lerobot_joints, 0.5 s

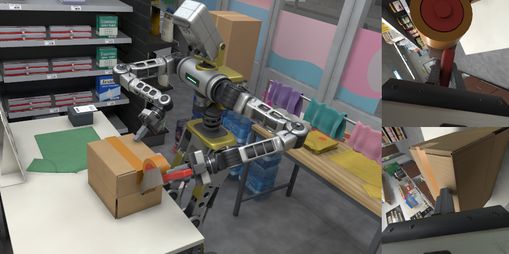R joints 82 10 -103 122 -160 87 16, 404 80 217, 77 32 -56, -57 -7 -82, 0. L joints 110 111 -120 113 -52 18 4, 439 438 276, 89 -31 -32, -7 62 -78, 22. Torso joints 450. Base. Camera 942 1235 956, -51 -73 -46, -85 52 12
{"right_j1.pos": 81.8, "right_j2.pos": 9.7, "right_j3.pos": -102.8, "right_j4.pos": 121.9, "right_j5.pos": -160.5, "right_j6.pos": 87.2, "right_j7.pos": 16.1, "right_grip.pos": 0, "left_j1.pos": 109.9, "left_j2.pos": 111.1, "left_j3.pos": -119.6, "left_j4.pos": 113.3, "left_j5.pos": -52.3, "left_j6.pos": 18.4, "left_j7.pos": 4.0, "left_grip.pos": 20, "t1.pos": 450.2, "forward.pos": 0.0, "left.pos": 0.0, "turn_left.pos": 0.0}

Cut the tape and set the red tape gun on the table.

{"right_j1.pos": 81.5, "right_j2.pos": 9.7, "right_j3.pos": -103.0, "right_j4.pos": 121.5, "right_j5.pos": -160.2, "right_j6.pos": 86.3, "right_j7.pos": 16.0, "right_grip.pos": 0, "left_j1.pos": 127.6, "left_j2.pos": 116.1, "left_j3.pos": -135.2, "left_j4.pos": 103.4, "left_j5.pos": -36.6, "left_j6.pos": 27.5, "left_j7.pos": -10.8, "left_grip.pos": 0, "t1.pos": 450.1, "forward.pos": 0.3, "left.pos": 0.0, "turn_left.pos": 0.0}
